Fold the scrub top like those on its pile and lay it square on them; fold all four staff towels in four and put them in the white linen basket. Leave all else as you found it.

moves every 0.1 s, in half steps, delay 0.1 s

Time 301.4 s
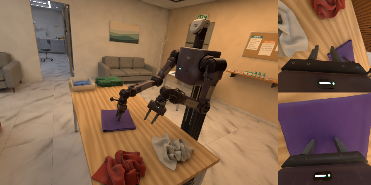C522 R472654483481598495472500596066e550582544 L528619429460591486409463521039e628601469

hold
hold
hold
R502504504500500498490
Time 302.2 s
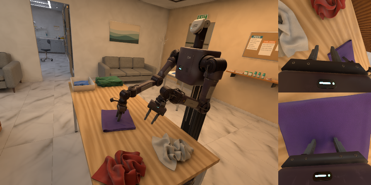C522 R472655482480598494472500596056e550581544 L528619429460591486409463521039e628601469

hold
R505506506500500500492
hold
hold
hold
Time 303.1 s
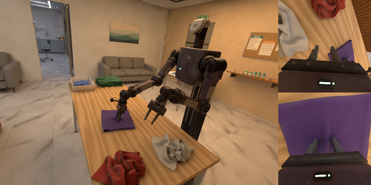C522 R472655483480598494472500596042e550582544 L528619428460591486409463521039e628601469

hold
R502506504502500500500
R502506504502500500490
R504506504500500500490
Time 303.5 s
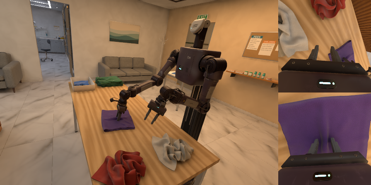C522 R472655482480598494472500596034e550581544 L528619429460591486409463521039e628601469

R505506506
hold
hold
R505506506500500500492
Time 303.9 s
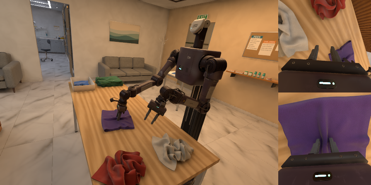C522 R472655482480598494472500596031e550582544 L528619428460591486409463521039e628601469

hold
hold
R505506506502500498490
R505506506502500498490
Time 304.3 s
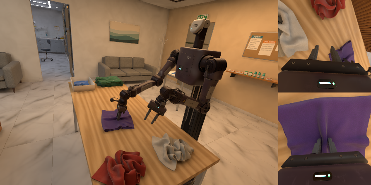C522 R472655483479598494472500596017e551582544 L528619429460591486409463521039e628601469

R504506504500500500493
R504506504500500500493
R504506504500500498493
hold
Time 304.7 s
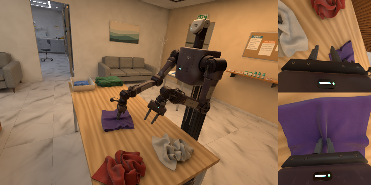C522 R472655483480598494472500596014e550581544 L528619429460591486409463521039e628601469

hold
R504506504500500500494
R504506504500500500494
R504506504500500500494
hold
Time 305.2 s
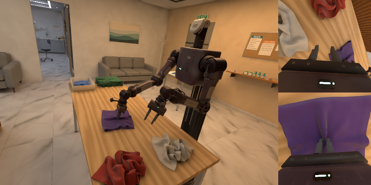C522 R472655483480598494472500596010e550582544 L528619429460591486409463521039e628601469

R504506504500500500495
R504506504500500500495
R504506504500500498495
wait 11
Re485492507
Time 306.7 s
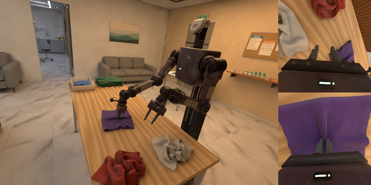C522 R472655483480598494472500596009e550581544 L528619429460591486409463521039e628601469

Re475488512
R504506504500498500500e473484510
Re472480506
Re470476503
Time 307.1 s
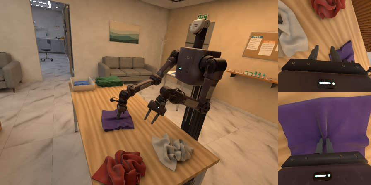C522 R472655483479598494472499596009e547580546 L528619429460591486409463521039e628601469

Re470472499
Re471470495
Re471468493
Re473466488
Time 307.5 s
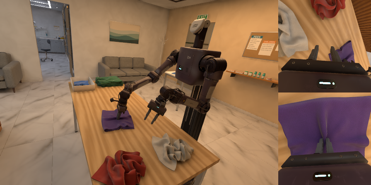C522 R472655483479598494472499596009e539573547 L528619429460591486409463521039e628601469

R504506504e476464484
Re480462480
Re484462475
Re488462473
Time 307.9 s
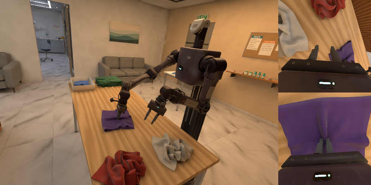C522 R472655483479598494472499596009e536568546 L528619429460591486409463521039e628601469

Re493468470
Re499472468
Re503474466
R506506503e507478465
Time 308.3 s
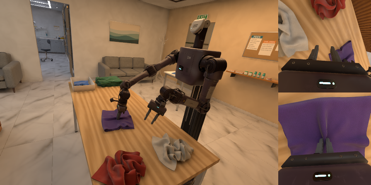C522 R472655483480598494472500596009e533559539 L528619429460591486409463521039e628601469

Re513482463
Re519486460
Re523492462
R502500502 L500500502
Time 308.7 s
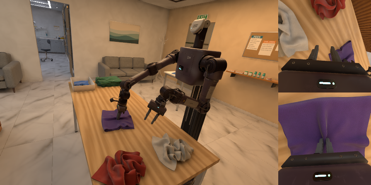C522 R472655483480598495472499596009e536555532 L528619429460591486409463521039e628601469

R498484496498500502500
R506474503500500500500e462482542
R511466511
R511456515
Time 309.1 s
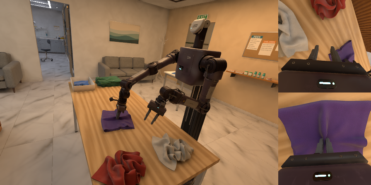C522 R472651482479598495471499596009e530552538 L527619428460591487409464521039e628601469

R507440505
R506436501
R504436502500498500500
R503432506500490498500
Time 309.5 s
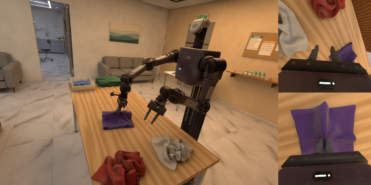C522 R472639483480598494472500596009e524545546 L528619429460591486409463521039e628601469

R501426514500482498500
R500422520500478500500e479452538
R498422524500478500500e481444534
R497432528500478500500
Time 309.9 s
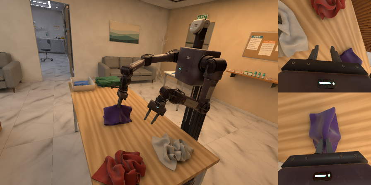C522 R472623486481598492459500591008e519535555 L528619429460591487409463521039e628601469

R497446528500478500500
R498460526502474502500
R496470524507470505500
R496476524507470507500
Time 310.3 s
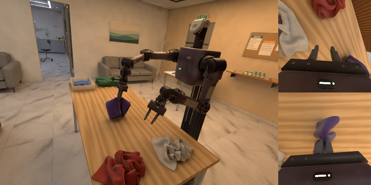C522 R471612491481598490443498582008e517529563 L528619429460591486409463521039e628601469

R498476524505470508500
R497478528505468508500
R495480529507468507500
R497484528507470507500
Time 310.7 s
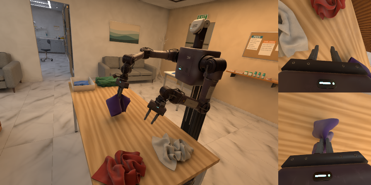C522 R470608496478597489428492569008e517526568 L528619429460591486409463521039e628601469

R496484526507470507500
R495486529507470507500
R495490531507470507500
R495492531505468508500
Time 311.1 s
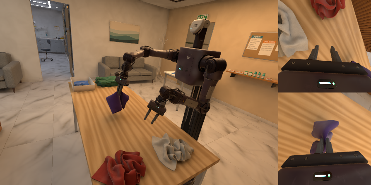C522 R468605502476596489415484550008e517523575 L528619429460591486409463521039e628601469

R495494529505472506500
R498496518504484504500
R500498504e499494494
Re499496492
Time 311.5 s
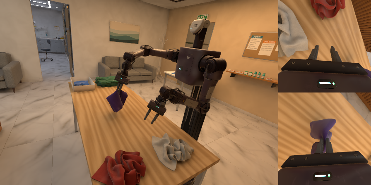C522 R467604508474596488408479533008e517521580 L528619429460591486409464521039e628601469

hold
hold
hold
hold
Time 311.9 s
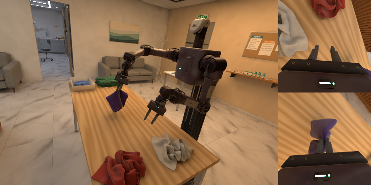C522 R467604507474596488408479533008e517521580 L528619429460591486409464521039e628600469

hold
hold
hold
hold
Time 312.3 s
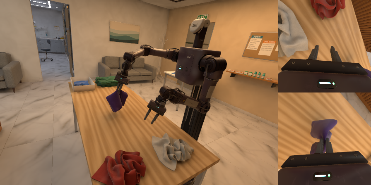C522 R466604507474596488408479533008e517521580 L528619429460591486409464521039e628600469

hold
hold
hold
hold
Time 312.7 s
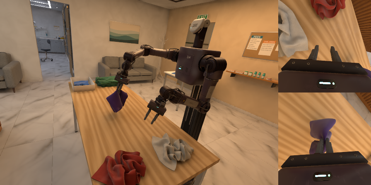C522 R467604507474596488408479533008e517521580 L528619429460591486409464521039e628600469

hold
hold
hold
hold
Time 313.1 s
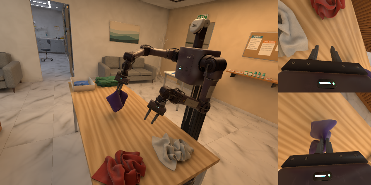C522 R467604507474596488408479533008e517521580 L528619429460591486409463521039e628600469

hold
hold
hold
hold
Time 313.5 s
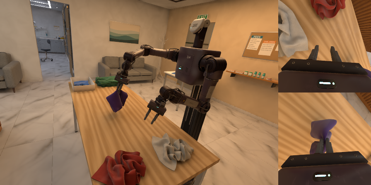C522 R467604507474596488408479533008e517521580 L528619429460591486409463521039e628600469

hold
hold
hold
hold
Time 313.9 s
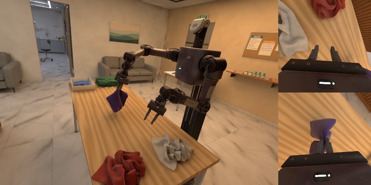C522 R467604507474596488408479533008e517521580 L528619429460591486409463521039e628600469

hold
hold
hold
hold
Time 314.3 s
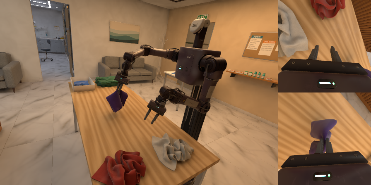C522 R467604507474596488408479533008e517521580 L528619429460591486409464521039e628600469

hold
hold
hold
hold
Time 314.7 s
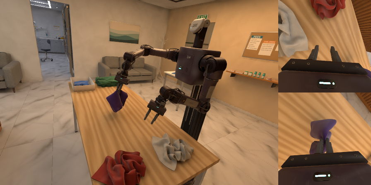C522 R467604507474596488408479533008e517521580 L528619429460591486409464521039e628600469

hold
hold
hold
hold
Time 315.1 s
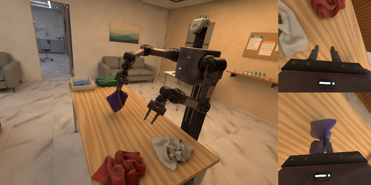C522 R467604507474596488408479533008e517521580 L528619429460591486409464521039e628600469

hold
hold
hold
hold
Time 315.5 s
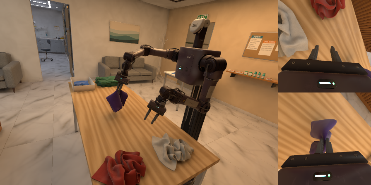C522 R467604507474596488408479533008e517521580 L528619429460591486409464521039e628600469

hold
hold
hold
hold
hold
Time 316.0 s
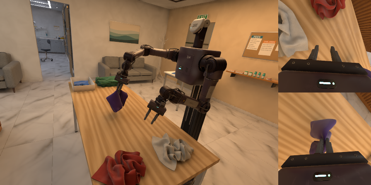C522 R467604507474596488408479533008e517521580 L528619429460591486409464521039e628600469

R494498480499486506500
R486500461499474510500
R482504457501470512500
R484506459501470514500
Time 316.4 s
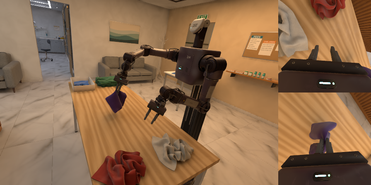C522 R464605502471594484406475522008e517521578 L528619429460591486409463521039e628600469

R485506463499472514500
R485508467499472512500
R485512471499470512500
R488514473499470514500
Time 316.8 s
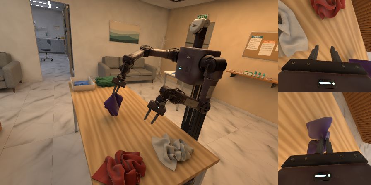C522 R460607493466591477406465498008e517523573 L528619429460591486409463521039e628600469

R488514479499472514500
R488514481499472514500e499504488
R489518485499470512500
R489520489499472512500
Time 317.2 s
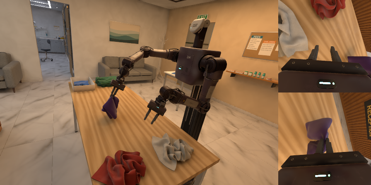C522 R457612488464588469413456478008e517524572 L528619429460591486409463521039e628601469

R489528493497484514500
R490538495495494516500
R492542497495498516500
R496542500495500516500
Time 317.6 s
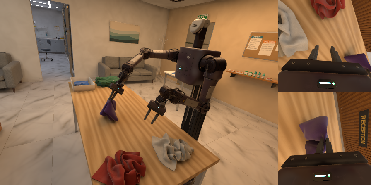C522 R454620487457583464420447473008e517530572 L528619429460591486409463521039e628601469

R508536503495500512500
R523528508497500510500
R537522515497500508500e502510520
R550518518497500508500e500504524 Le494504499
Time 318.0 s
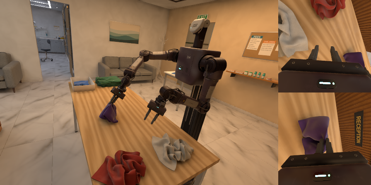C522 R457626488451579462424440474007e517533574 L528619429460591486409463521039e628601469

R554518519497500508500
R554520517499500508500
R550518516499500506500
R548520516
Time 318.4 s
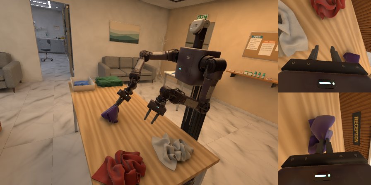C522 R469631492447575461428436476007e518535582 L528619429460591486409463521039e628601469

R544520516498500502500
R543520514498500504500e503510508
R545522514e502510504
R545522514e503510506
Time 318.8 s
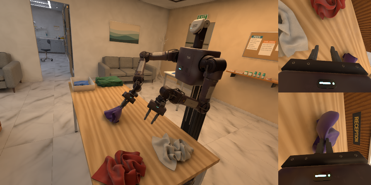C522 R477635495445574460429434476007e518537585 L528619429460591486409463521039e628601469

R546522516498500502500
R544522516498500504500e507524513
R546524516e510532517
R547524514
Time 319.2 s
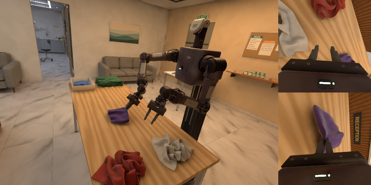C522 R488642499444573460429433476007e520542588 L528619429460591486409464521039e628601469

R548526516
R548528516e511530515
R550530516e513536515
R546528516e513532511
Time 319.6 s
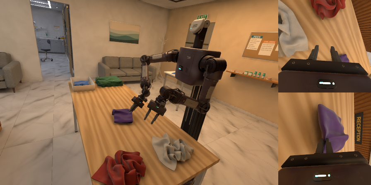C522 R498648502444573460429433476007e522548591 L528619429460591486409464521039e628601469

R529516509e509520507
hold
hold
hold
